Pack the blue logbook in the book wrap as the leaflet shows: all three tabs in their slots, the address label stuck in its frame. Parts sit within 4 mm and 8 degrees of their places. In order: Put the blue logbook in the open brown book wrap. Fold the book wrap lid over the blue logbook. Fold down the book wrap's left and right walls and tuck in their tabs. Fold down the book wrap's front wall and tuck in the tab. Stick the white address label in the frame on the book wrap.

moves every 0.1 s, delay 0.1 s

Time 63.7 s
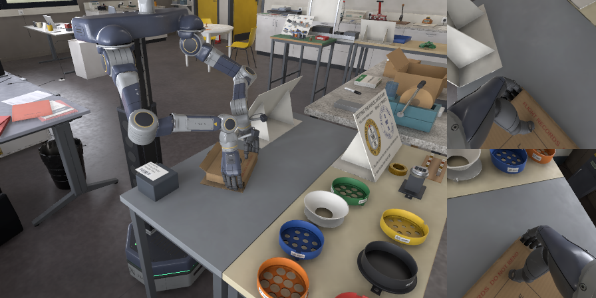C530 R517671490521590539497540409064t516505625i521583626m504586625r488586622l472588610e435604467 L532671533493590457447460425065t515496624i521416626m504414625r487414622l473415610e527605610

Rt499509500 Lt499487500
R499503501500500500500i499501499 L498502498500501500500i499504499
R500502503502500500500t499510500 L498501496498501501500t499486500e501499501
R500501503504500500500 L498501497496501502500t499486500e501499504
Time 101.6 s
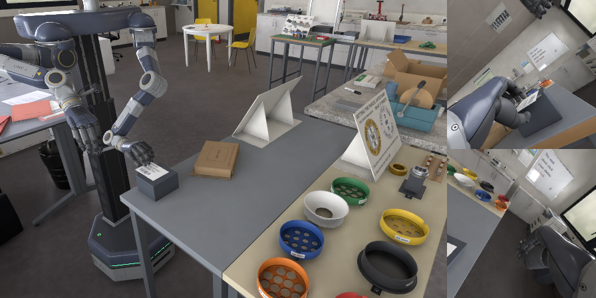C530 R401615453518597482567474430000t514548622i521552626m505549625r488551622l473553609e298550481 L422661496561559447456581538029t515475625i521431625m504431625r487431621l473429609e426598560

Lt500495500i500505500m500505500r500504500l500505500
Lt500495500i500507500m500506500r500504500l500505500
Lt500496500i500507500m500506500r500504500l500505500
Lt500495500i500506500m500506500r500504500l500505500
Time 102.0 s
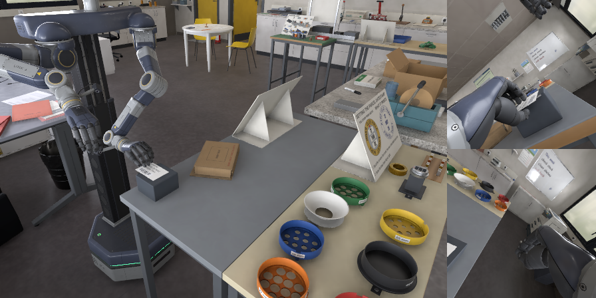C530 R402615453518597482567474430000t514548622i521552626m505549625r488551622l473553609e298550481 L422661496561559447456581538017t515469625i521437626m504437626r487436621l473435609e426598560

Lt500495500i500507500m500506500r500504500l500505500
Lt500495500i500507500m500506500r500504500l500505500
Lt500495500i500507500m500506500r500504500l500505500
Lt500495499i500503499m500506499r500504500l500505500
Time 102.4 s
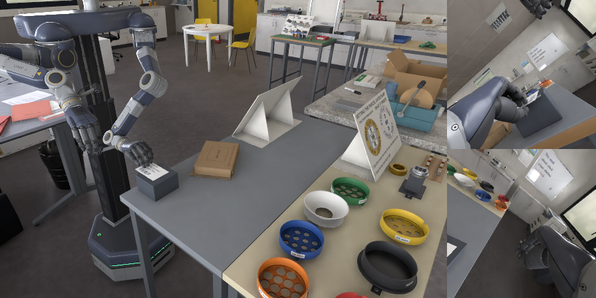C530 R402615453518597482567474430000t514548622i521552626m505549625r488551622l473553609e298550481 L422661496561559447456581538005t515464625i521445627m504444626r487441621l473442609e426598560

Lt500497499i500505499m500502499r500507500l500507500
Lt500494498i499506498m500502498r500510500l500507500
hold
Lr500501500
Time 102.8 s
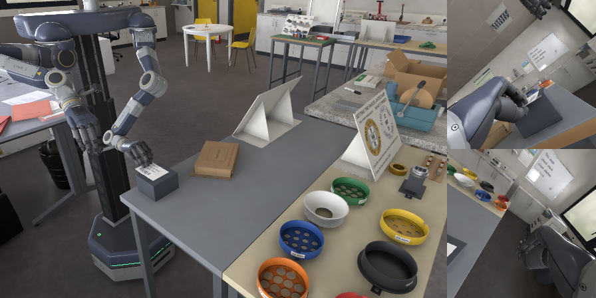C530 R402615453518597482567474430000t514548622i521552626m505549625r488551622l473553609e298550481 L422661496561558447456581538003t515464625i521446627m504446626r487449622l473450609e426598560

Li500504498r501502499
hold
Lm500501500e505509506
L499501502e510517513
Le511520516
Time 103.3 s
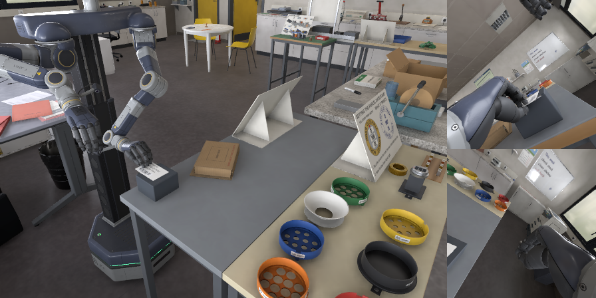C530 R402615453518597482567474430000t514548622i521552626m505549625r488551622l473553609e298550481 L422661496562558447456581538002t515463625i521446626m504446625r487449622l473451609e428601563

Le510520517
Le508521518
Le506521519
Le504520519
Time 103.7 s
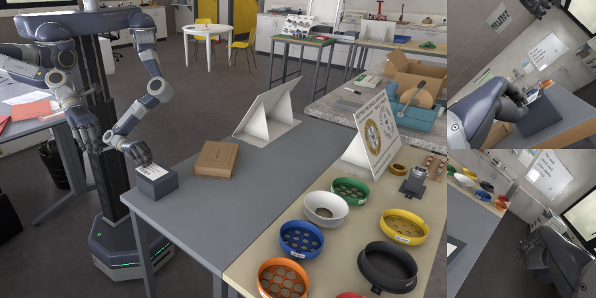C530 R402615453518597482567474430000t514548622i521552626m505549625r488551622l473553609e298550481 L422661496562559447456581538002t515463625i521446626m504446626r487449622l473451609e432610571

Le502520520
Le500520520
Le497520520
Le495520521
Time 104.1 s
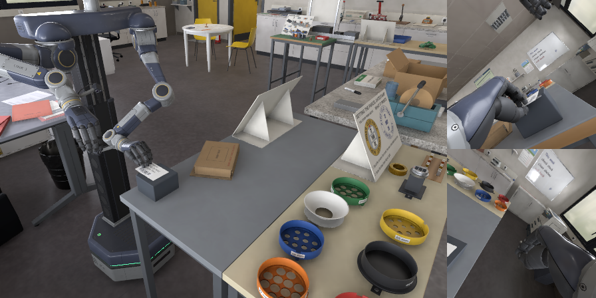C530 R402615453518597482567474430000t514548622i521552626m505549625r488551622l473553609e298550482 L422661496562559447456581538002t515463625i521446626m504446626r487449622l473451609e432616577

Le493519520
Le492518520
Le490517519
Le488515519
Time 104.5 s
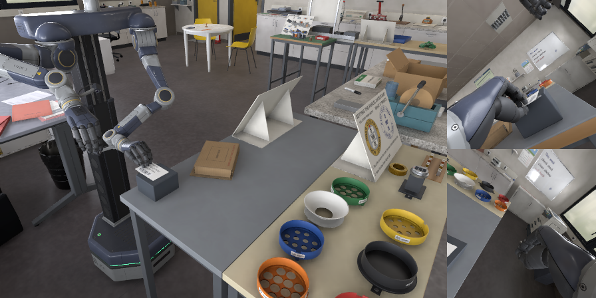C530 R402615453518597482567474430000t514548622i521552626m505549625r488551622l473553609e298550482 L422661496562559447456581538002t515463625i521446626m504446626r487449622l473451609e430624586

Le487514518
Le486513517
Le485512516
Le484510514
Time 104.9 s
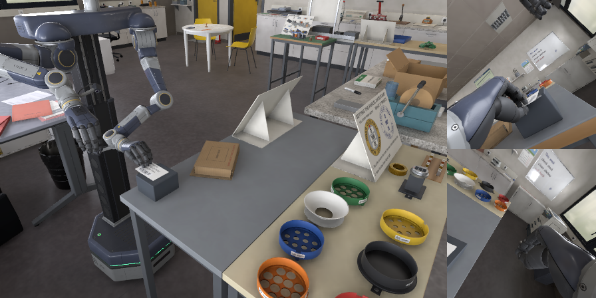C530 R402615453518597482567474430000t514548622i521552626m505549625r488551622l473553609e298550481 L422661496562559447456581538002t515463625i521446626m504446626r487449622l473451609e425630594

L500501501e484509513
L499496502t502495498e487508512
L498484503500500501500e494505510
R506501506500499500500 L495470505501500502500
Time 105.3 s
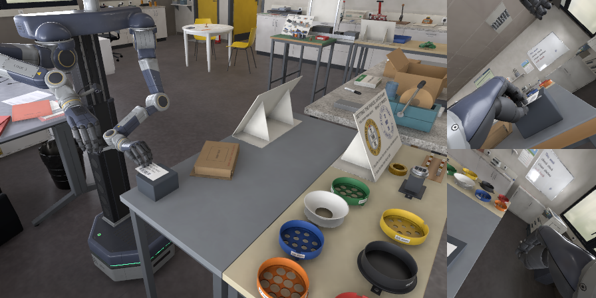C530 R402615453518597482567474430000t514548622i521552626m505549625r488551622l473553609e298550481 L422659496561559448455581539000t515461624i521447626m504446625r487449622l473451609e418635601

R520508517500497501500 L490458510502500503500
R533514525500495501500e532518476 L495455514504502505500t500498500i500502500m500501499
R539516528501494501500 L509460519506506506500
R539516527501494502500 L524470522506511505500
